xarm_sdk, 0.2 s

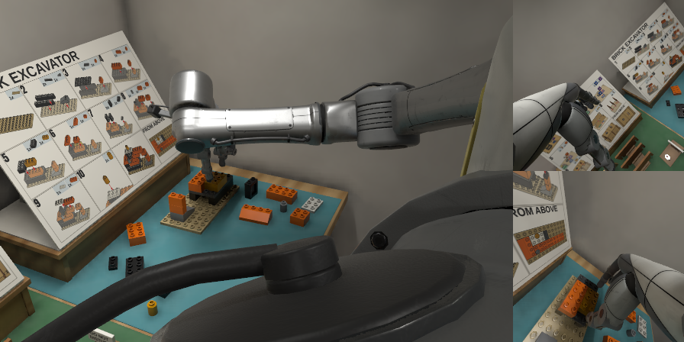R 723 -350 79, 0 0 -100, 30 -95 0, 35, tips 13 14 133, 15 82 135, 7 48 69, -11 45 61. L 607 185 370, 0 0 -100, -100 0 0, 104, tips 9 10 133, 25 -112 135, 6 -113 135, -11 -113 131. Base. Camera 87 282 581, 55 -67 -50, -77 -63 0
right.set_servo_cartesian([723.1, -349.7, 79.1, -179.9, 0.0, 17.4])
right.set_gripper_position(289)
right.move_thumb(12.6, 13.6, 133.4)
right.move_index(15.4, 81.9, 135.3)
right.move_middle(6.8, 48.1, 68.5)
right.move_ring(-10.7, 45.4, 61.4)
left.set_servo_cartesian([606.9, 184.9, 370.5, 179.9, 0.0, -90.0])
left.set_gripper_position(850)
left.move_thumb(8.8, 9.9, 133.1)
left.move_index(24.9, -112.5, 134.8)
left.move_middle(6.5, -112.6, 135.3)
left.move_ring(-11.4, -113.3, 131.3)
base.move(0.0, 0.0, 0.0)

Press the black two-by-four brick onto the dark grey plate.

right.set_servo_cartesian([715.8, -320.7, 93.9, -179.8, 0.0, 22.4])
right.set_gripper_position(386)
right.move_thumb(11.6, 5.6, 133.4)
right.move_index(16.4, 93.9, 135.3)
right.move_middle(6.8, 48.1, 74.5)
right.move_ring(-10.7, 44.4, 67.4)
left.set_servo_cartesian([607.4, 185.0, 369.9, 179.9, 0.0, -90.0])
